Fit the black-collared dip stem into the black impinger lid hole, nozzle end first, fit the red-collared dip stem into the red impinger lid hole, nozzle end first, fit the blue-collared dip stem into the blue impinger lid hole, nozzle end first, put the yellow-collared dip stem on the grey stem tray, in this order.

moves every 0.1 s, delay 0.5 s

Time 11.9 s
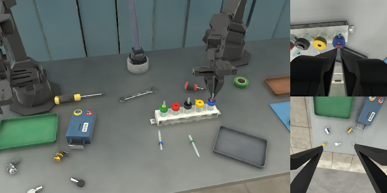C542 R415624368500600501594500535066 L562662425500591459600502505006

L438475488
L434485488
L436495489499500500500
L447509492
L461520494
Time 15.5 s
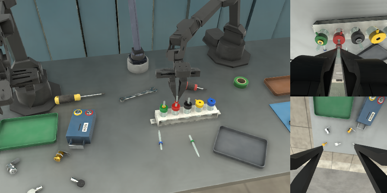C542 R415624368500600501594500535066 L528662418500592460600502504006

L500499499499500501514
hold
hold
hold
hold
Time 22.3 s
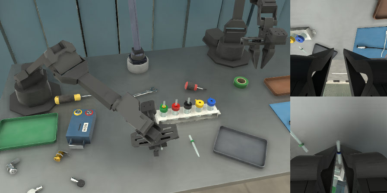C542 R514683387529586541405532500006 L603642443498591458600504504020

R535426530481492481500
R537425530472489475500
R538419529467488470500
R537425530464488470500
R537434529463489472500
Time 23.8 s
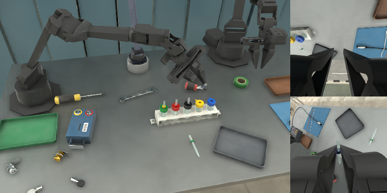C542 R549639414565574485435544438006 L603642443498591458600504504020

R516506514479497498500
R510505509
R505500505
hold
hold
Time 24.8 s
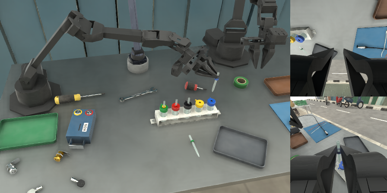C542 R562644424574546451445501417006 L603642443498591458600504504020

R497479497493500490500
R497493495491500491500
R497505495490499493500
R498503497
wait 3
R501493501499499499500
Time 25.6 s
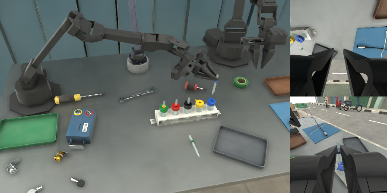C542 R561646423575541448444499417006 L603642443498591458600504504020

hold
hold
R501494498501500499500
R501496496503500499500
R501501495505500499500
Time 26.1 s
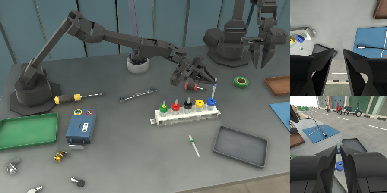C542 R561649422577535447444496417006 L603642443498591458600504504020

R500503495
R500504497
R500505500
R501506500
R501505500
hold
R500499500
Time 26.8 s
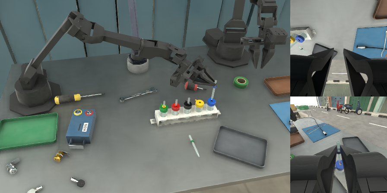C542 R561651421577537448444499417006 L603642443498591458600504504020

hold
hold
hold
R501505498502500499500
R501516497503500499500
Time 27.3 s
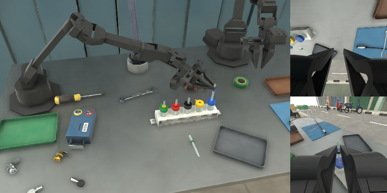C542 R561655421577538448444500417006 L603642443498591458600504504020

R501524496504500500500
R501525496504499500500
R501519498503499500500
R501513499
R501506500
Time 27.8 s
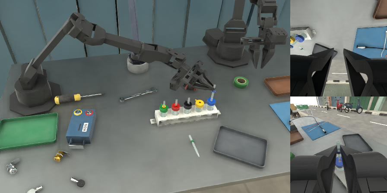C542 R561656421577538448444500417006 L603642443498591458600504504020

hold
hold
hold
R500499502500499500514
hold
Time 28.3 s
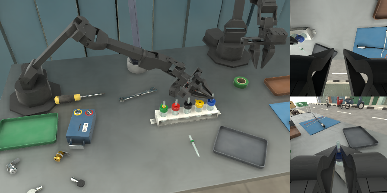C542 R561666420576541450444504417006 L603642443498591458600504504020

hold
R501497501
hold
hold
hold
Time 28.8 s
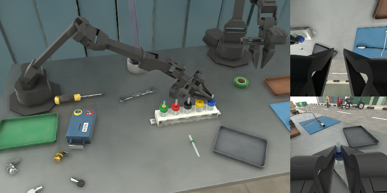C542 R561666420577541450444504417014 L603642443498591458600504504020

hold
R493472497504502495500
R484453493509504491500
R477445489521511486500
R474441487533517482500
R473444485541523480500
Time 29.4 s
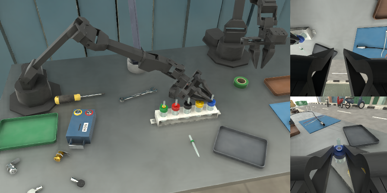C542 R561667420576542451444504417020 L603642443498591458600504504020

R471451485545527479500 L498493499
R469456485546529480500 L488498496496501500500
R468458485546531480500 L475503492494502500500
R466458484545533481500 L458506488491502500500
R464458484544535482500 L445507485489503500500
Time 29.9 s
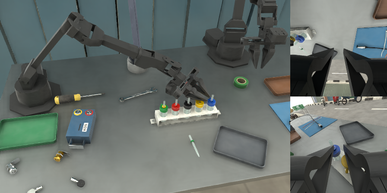C542 R555664418574546451438521425020 L603642443498591458600504504020

R462459484543537483500 L436506483488504500500
R461460484541538483500 L431504482487505500500
R460460484540540484500 L429504483487505500500
R460461484538541485500 L428505483487505500503
R459461483537543487500 L426504482486505500500
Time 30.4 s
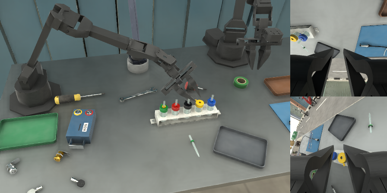C542 R543658413566562457426565481020 L598643441498589454600504504020

R459462482536544487500 L425503482486505500500
R460460482534545488500 L425502482486505499500
R462459483532545488500 L427501482486505499500
R463460484530546489500 L428501482486505499500
R465460485529547490500 L428501482485504499500
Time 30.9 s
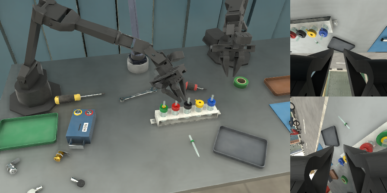C542 R529653406554576464447564555020 L574646435497582442600504501023

R466461485527549491500 L428501482484504499500
R467463486525550493500 L429501482484504499500
R468472487524551496500 L436502484487504499500
R470481487523551499500 L446502487491503500500
R472483488521552500500 L462501490
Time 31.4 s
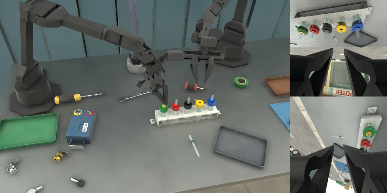C542 R514648400541587473502529596020 L547650428496571430600503497023

R475484488519553501500 L476499493
R478486490517554502500 L487496495
R481489491516554504500
R484491493515554505500 L495492497498500501500
R487493494513553506500
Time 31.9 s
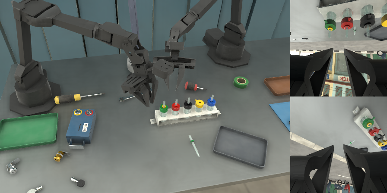C542 R502645394526595482565496576020 L523653421494559420600500493023

R491494496510547506500
R494495498508540506500
R498494499505526504500
R500494499502514502500
hold
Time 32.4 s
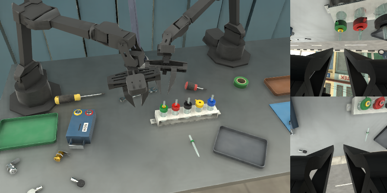C542 R493642391511599492599490509020 L518655420494558419600500492023

hold
L500502496
L502512493499500500500
L501518490
L501519488499500500500
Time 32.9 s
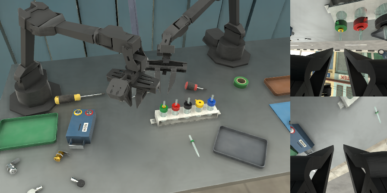C542 R490642390500600500592500460020 L518655420494558419600500492023

L500515489
L499510490
hold
L498499494
hold
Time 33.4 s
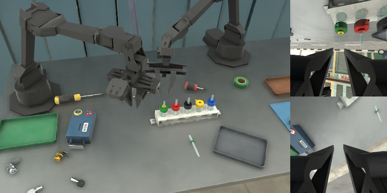C542 R490642390500600500591500459020 L518658418494558419600500492023

hold
L497492497499500502493
hold
L497491497498500502493
hold
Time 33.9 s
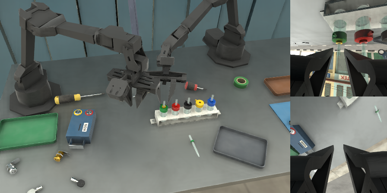C542 R490642390500600500591500459020 L518665416494558419600499492023

L497491497498500502496
hold
L498492497499500502497
hold
hold
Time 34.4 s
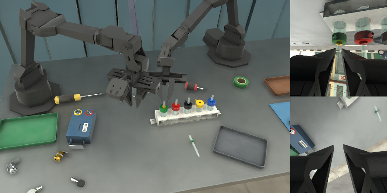C542 R490642390500600500591500459020 L518665416495558419600499493011

L497492497499500501504
hold
hold
hold
hold
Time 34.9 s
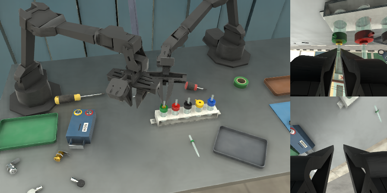C542 R490642390500600500591500459020 L518665416494558419600500493006

hold
L498474497497500503500
L497455496496500504500
L498439496
L498425496496500506500
L500423496498498512500
L502430497502495518500
L510445495508489529500
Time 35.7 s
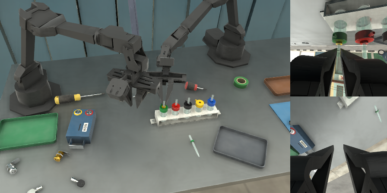C542 R490642390500600500591500459020 L518665416494559419600499492006

L518460493514484538500
L528473488519480543500
L536481484521478544500
L546490480523476542500
L553495477524474540500
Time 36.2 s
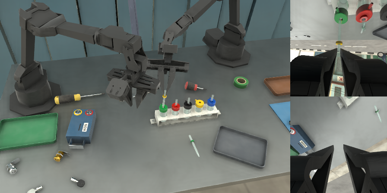C542 R490642390500600500591500459020 L518650415491561421600507494006

L559502474525473537500
L561508471526473534500
L562516471528473531500
L561525471530473528500
L561527471531473525500
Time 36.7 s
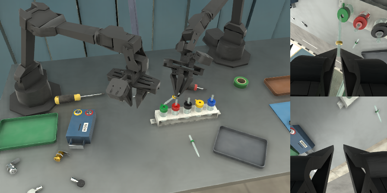C542 R490641390500600500591500459020 L530650411477574437581550530006

L561525472532473523500
L562522473533472521500
L562521473534472520500
L561521474534472517500
L559521475532474514500
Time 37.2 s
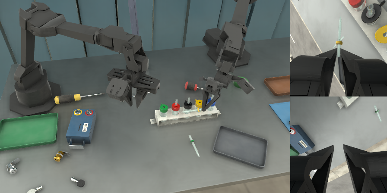C542 R490641390500600500591500459020 L553659402463582457539556573006

L552519478523482510500
L544516481
L531510485
L520504489
L510498492
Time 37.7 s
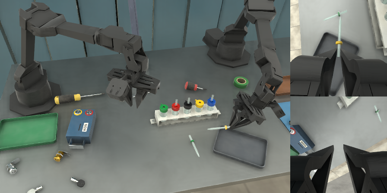C542 R490641390500600500591500459020 L574669394453586478498524597006

hold
L501493495498500500500
hold
hold
hold
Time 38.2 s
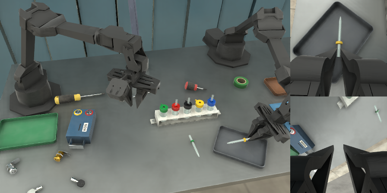C542 R490641390500600500591500459020 L591679388449585489481502598006

L502499496499500498500
L504505496499499497500
L504509497
L502508497
hold
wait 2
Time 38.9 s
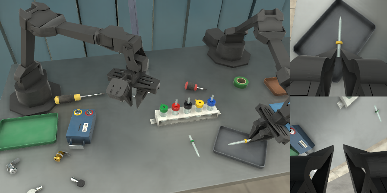C542 R490641390500600500591500459020 L592679388449585489481502598006

hold
L499498499499500500510
L499498499499500500508
hold
hold
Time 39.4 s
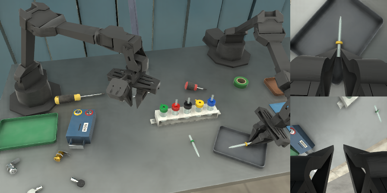C542 R490641390500600500591500459020 L593683387451586488481502598006

L500494499
L502475497497501500500
L504454495495501499500
L504437495
L503424494493500499510
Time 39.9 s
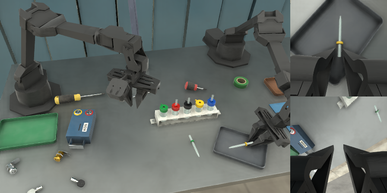C542 R490641390500600500591500459020 L593683387451586488480502598014

L501413495
L501411498
L501419499493501500500
L500432499
L501448499
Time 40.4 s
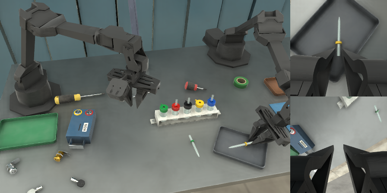C542 R490641390500600500591500459020 L593680388451587490481500598014

hold
hold
hold
L501468498
hold
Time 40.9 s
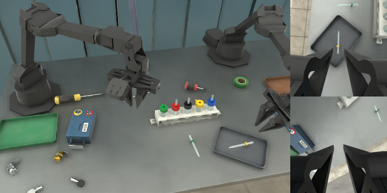C542 R490641390500600500591500459020 L593661388451587490482502598024

hold
hold
hold
hold
hold
hold
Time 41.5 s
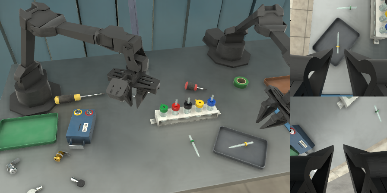C542 R490641390500600500591500459020 L593658388451587490482502598024

hold
hold
hold
hold
hold
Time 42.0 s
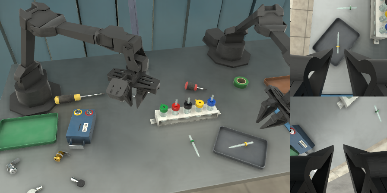C542 R490642390500600500591500459020 L593658388451587490482502598024

hold
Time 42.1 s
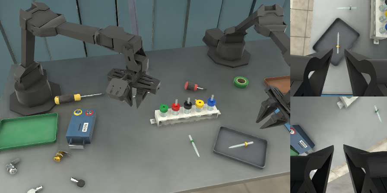C542 R490642390500600500591500459020 L593658388451587490482502598024

hold
hold
hold
hold
hold
hold
hold
hold
hold
hold
hold
hold
hold
hold
hold
hold
hold
hold
hold
hold
hold
hold
hold
hold
hold
hold
hold
hold
hold
hold
hold
hold
hold
hold
hold
hold
hold
hold
hold
hold
hold
hold
hold
hold
hold
hold
hold
hold
hold
R500494499
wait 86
done
